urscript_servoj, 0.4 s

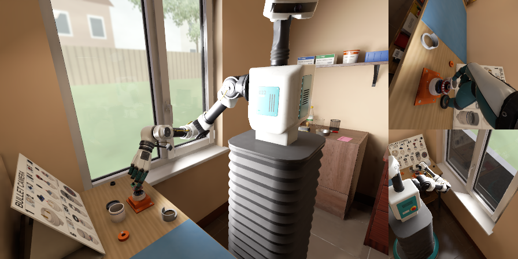R joints 0 44 113 58 -61 -57, 473 -350 96, 43 -21 -88, 46 89 1, 33, tips 14 13 124, 15 79 125, 7 44 70, -10 41 61, -21 40 56. Torso joints 389. Base. Camera 742 326 520, -64 -72 -28, -74 68 -5
servoj([0.0045, 0.7742, 1.9777, 1.0106, -1.0685, -0.9930])
rq_move(167)
set_thumb([0.014, 0.013, 0.124])
set_index([0.015, 0.079, 0.125])
set_middle([0.007, 0.044, 0.070])
set_ring([-0.010, 0.041, 0.061])
set_little([-0.021, 0.040, 0.056])
set_torso([0.389])
set_base([0.000, 0.000, 0.0000])

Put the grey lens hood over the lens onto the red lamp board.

servoj([-0.0001, 0.9704, 1.8492, 1.1634, -0.9296, -0.9814])
set_thumb([0.015, 0.014, 0.124])
set_middle([0.006, 0.044, 0.074])
set_ring([-0.010, 0.041, 0.065])
set_little([-0.021, 0.040, 0.059])
set_base([0.000, 0.000, 0.0001])
